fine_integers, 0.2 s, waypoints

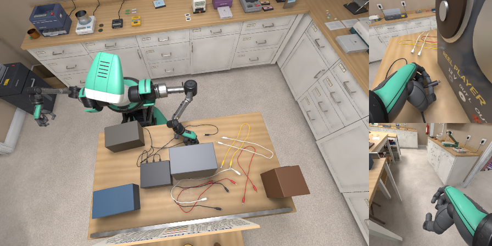R 253 -459 140, 29 39 -87, 82 -57 1, 17, tips 17 25 106, 17 69 107, 6 44 74, -10 40 66, -22 39 60. L 505 471 29, 51 0 -86, 1 -100 1, 1, tips 18 -35 105, 19 -57 107, 7 -45 63, -10 -42 56, -22 -41 51. Base. Camera 835 443 1110, -43 0 -90, 11 99 -5
25272,-45930,13953,-25198,-13235,-6608,1687,1672,2473,10647,1709,6931,10745,632,4388,7397,-999,3994,6636,-2174,3887,5973,50535,47135,2945,30290,201,8224,99,1753,-3496,10507,1869,-5701,10714,669,-4489,6255,-1027,-4207,5642,-2182,-4145,5132,0,0,0

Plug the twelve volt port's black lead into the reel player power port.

25287,-45932,13946,-25197,-13234,-6605,1680,1733,2511,10592,1710,6934,10740,633,4389,7407,-1001,4000,6643,-2155,3879,5972,51145,47130,2886,30278,133,8217,46,1926,-4305,10098,2053,-4799,10122,673,-4441,6291,-1063,-4188,5665,-2118,-4069,5144,1,-8,-3
